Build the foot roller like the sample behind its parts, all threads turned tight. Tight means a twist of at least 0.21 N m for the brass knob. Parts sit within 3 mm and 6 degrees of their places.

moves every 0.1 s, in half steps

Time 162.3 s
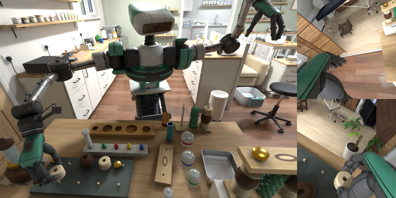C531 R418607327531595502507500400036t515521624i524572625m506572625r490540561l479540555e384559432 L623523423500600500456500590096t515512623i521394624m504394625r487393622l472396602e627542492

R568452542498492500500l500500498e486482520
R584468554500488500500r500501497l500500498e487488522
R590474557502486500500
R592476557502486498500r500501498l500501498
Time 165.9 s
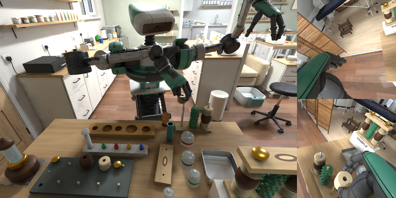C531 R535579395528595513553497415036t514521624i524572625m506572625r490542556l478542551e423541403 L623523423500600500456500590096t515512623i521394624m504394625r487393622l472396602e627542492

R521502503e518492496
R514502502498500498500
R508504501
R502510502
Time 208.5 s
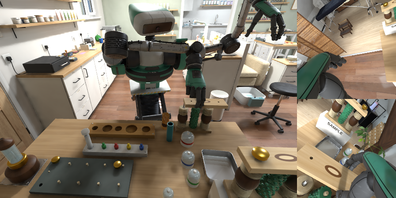C531 R547581386501600499492500400051t515514624i524581625m507581625r490543556l478541551e465526407 L623523423500600500456500590096t515512623i521394624m504394625r487393622l472396602e627543492

R476498547498500496500
R481500541498500496500
R486504530499500496500
R490510519
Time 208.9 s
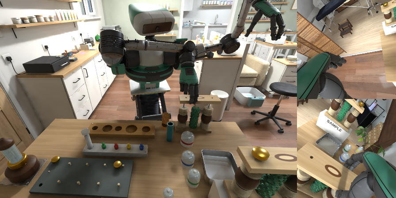C531 R544582394504600498492498400051t516514624i524581625m507580625r490543556l478541551e461524407 L623523423500600500456500590096t515512623i521394624m504394625r487393622l472396602e627543492

R495514509
R498514502
R500514500
R500510500
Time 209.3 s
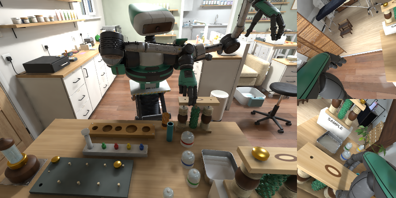C531 R543585394504600498492498400051t516514624i524581625m507580625r490543556l478541551e461526406 L623523423500600500456500590096t515512623i521394624m504394625r487393622l472396602e627543492

R500508500
hold
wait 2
R500498500
R498492502
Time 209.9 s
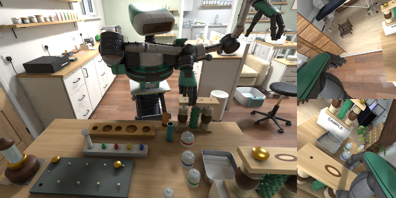C531 R543585394504600498492498400051t516514624i524581625m507580625r490543556l478541551e461526406 L623523423500600500456500590096t515512623i521394624m504394625r487393622l472396602e627543492

hold
hold
R500500502
R500504502t504550480m499474492
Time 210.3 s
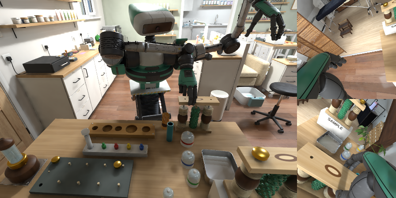C531 R543584395504600498492498400051t516514624i524581625m507580625r490543556l478541551e461526406 L623523423500600500456500590096t515512623i521394624m504394625r487393622l472396602e627543492

R500508500
R500508500
hold
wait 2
R500498500
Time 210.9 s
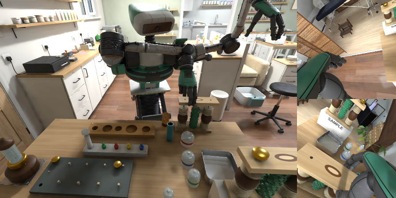C531 R543585395504600498492498400051t516514624i524580625m507580625r490543556l478541551e461526406 L623523424500600500456500590096t515512623i521394624m504394625r487393622l472396602e627543492

R500492500
R500492498
R498496496
R498502496
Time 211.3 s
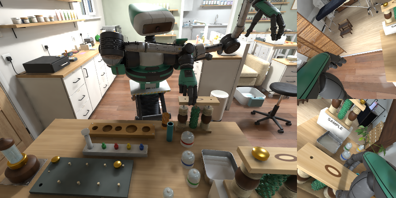C531 R543584394504600498492498400051t516514624i524581625m507580625r490543556l478541551e461526406 L623523423500600500456500590096t515512623i521394624m504394625r487393622l472396602e627543492

R500506498
R500506500t503550480
R500506502
hold
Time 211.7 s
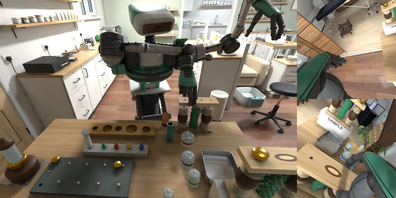C531 R543585394504600498492498400051t515514624i524580625m506580625r490543556l478541551e461526406 L623523423500600500456500590096t515512623i521394624m504394625r487393622l472396602e627543492

R500504500
hold
hold
R500506500
